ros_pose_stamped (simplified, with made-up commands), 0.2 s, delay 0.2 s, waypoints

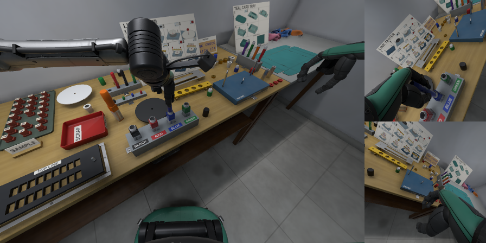R 491 -423 201, 0 0 -100, 98 20 0, 47, tips 15 16 125, 24 77 125, 6 78 125, -9 41 66, -21 39 60. L 474 31 151, 0 -1 -100, -100 -1 0, 7, tips 16 -36 124, 24 -57 126, 6 -58 126, -10 -43 55, -22 -41 51. Base. Camera 168 -3 425, 62 -2 -78, -3 -100 1
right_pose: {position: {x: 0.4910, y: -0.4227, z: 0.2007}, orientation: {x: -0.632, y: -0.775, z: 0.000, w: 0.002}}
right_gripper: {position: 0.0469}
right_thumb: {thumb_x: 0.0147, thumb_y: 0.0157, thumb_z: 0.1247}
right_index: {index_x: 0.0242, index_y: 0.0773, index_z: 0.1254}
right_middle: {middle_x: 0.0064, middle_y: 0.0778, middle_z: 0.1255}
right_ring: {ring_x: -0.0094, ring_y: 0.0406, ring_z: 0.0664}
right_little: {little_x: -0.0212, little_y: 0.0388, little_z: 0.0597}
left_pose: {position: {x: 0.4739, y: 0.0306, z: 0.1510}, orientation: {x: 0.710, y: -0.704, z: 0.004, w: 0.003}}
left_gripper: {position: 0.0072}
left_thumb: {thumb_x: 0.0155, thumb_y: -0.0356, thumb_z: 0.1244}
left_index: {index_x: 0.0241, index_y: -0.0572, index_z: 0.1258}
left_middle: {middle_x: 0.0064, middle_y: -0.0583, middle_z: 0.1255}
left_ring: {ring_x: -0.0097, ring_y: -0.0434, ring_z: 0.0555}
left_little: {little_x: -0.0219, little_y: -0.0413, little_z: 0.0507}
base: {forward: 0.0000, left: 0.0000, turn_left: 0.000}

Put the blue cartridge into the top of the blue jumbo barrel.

right_pose: {position: {x: 0.4915, y: -0.4226, z: 0.2004}, orientation: {x: -0.632, y: -0.775, z: 0.000, w: 0.002}}
right_gripper: {position: 0.0459}
right_thumb: {thumb_x: 0.0148, thumb_y: 0.0153, thumb_z: 0.1248}
right_index: {index_x: 0.0243, index_y: 0.0773, index_z: 0.1254}
right_middle: {middle_x: 0.0064, middle_y: 0.0772, middle_z: 0.1254}
right_ring: {ring_x: -0.0095, ring_y: 0.0406, ring_z: 0.0665}
right_little: {little_x: -0.0216, little_y: 0.0393, little_z: 0.0588}
left_pose: {position: {x: 0.4740, y: 0.0305, z: 0.1462}, orientation: {x: 0.706, y: -0.708, z: -0.001, w: 0.001}}
left_gripper: {position: 0.0000}
left_thumb: {thumb_x: 0.0163, thumb_y: -0.0476, thumb_z: 0.1204}
left_index: {index_x: 0.0229, index_y: -0.0509, index_z: 0.1234}
left_middle: {middle_x: 0.0061, middle_y: -0.0522, middle_z: 0.1231}
left_ring: {ring_x: -0.0099, ring_y: -0.0427, ring_z: 0.0556}
left_little: {little_x: -0.0215, little_y: -0.0413, little_z: 0.0508}
base: {forward: -0.0001, left: 0.0005, turn_left: -0.001}
